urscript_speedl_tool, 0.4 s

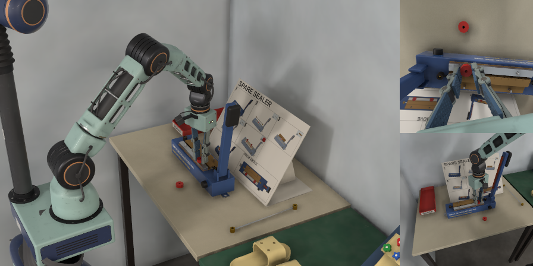R 4 1085 1743, 1 100 1, -74 0 68, 24. Camera 1979, 0 50 87, 100 0 0

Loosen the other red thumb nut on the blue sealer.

speedl(in_tool([0.000, -0.002, 0.000, 0.01, -0.01, -2.04]), a=5)
rq_move(255)
